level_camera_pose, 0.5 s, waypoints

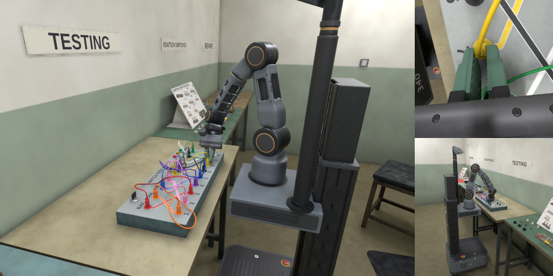R 14 459 1008, -13 86 -49, -97 0 25, 11. Base. Camera 532, 1 34 94, 100 -2 0
R503615502487586451403500525011 B500500500

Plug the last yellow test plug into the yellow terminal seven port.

R503615502487586451403499525027
